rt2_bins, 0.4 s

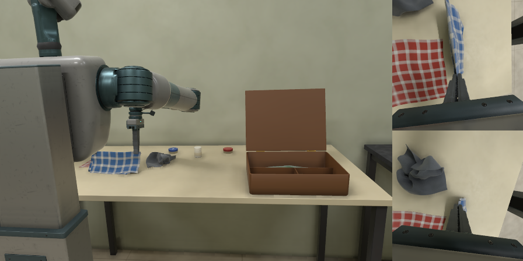R 606 -33 101, -16 1 -99, -99 -1 16, 2. L 604 190 101, -16 -1 -99, -99 -1 16, 3. Base. Camera -785 -544 535, 96 14 -23, 13 -99 -4

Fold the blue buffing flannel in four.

0 133 128 151 129 108 128 249 133 128 151 128 108 129 248 128 128 128
